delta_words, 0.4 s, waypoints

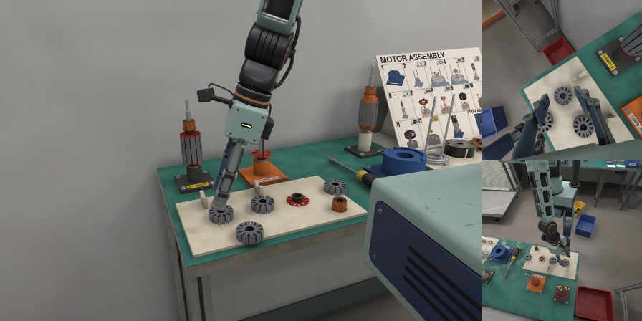R -50 300 575, -34 94 -1, -4 0 100, 62. Base. Camera 362, -1 38 92, 100 4 0

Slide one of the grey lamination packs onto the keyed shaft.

R down 35 tipaway 0 B500500500
